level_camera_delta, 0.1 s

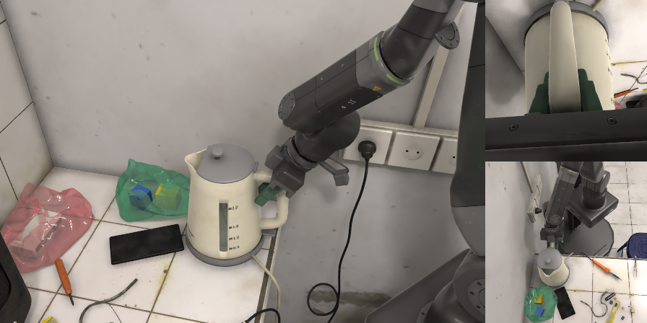R 51 643 671, -49 86 11, -20 0 -98, 24. Camera 789, 1 64 77, 100 -2 0

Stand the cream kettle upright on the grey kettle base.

R500501500501500503476
